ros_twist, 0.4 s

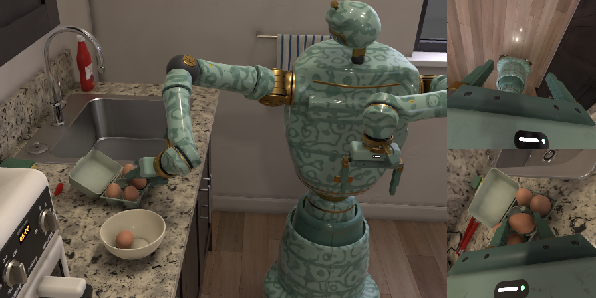R 408 -605 63, -45 -68 -59, -61 71 -36, 51. L 475 -6 104, 0 0 -100, 0 -100 0, 110. Camera 1485 -290 781, -86 -7 -50, -8 100 0

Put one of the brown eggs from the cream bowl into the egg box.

right_twist: {linear: {x: -0.001, y: -0.001, z: 0.001}, angular: {x: 0.00, y: 0.00, z: 0.00}}
right_gripper: {position: 0.066}
left_twist: {linear: {x: 0.000, y: 0.000, z: 0.000}, angular: {x: 0.00, y: 0.00, z: 0.00}}
left_gripper: {position: 0.110}
